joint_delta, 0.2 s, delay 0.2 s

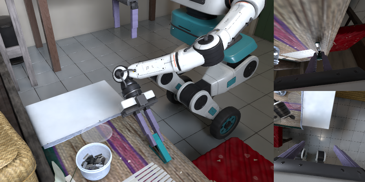R joints 100 26 -81 103 -78 100 -101, 409 -75 267, 0 0 -100, 0 -100 0, 128. L joints 71 18 -98 59 43 -108 -44, 546 347 48, 0 81 -58, -100 -1 -1, 20. Torso joints 10. Camera 908 782 662, -44 -68 -59, -84 55 0

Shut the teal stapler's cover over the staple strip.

R500499500498500501499500 L489503508496505522501493
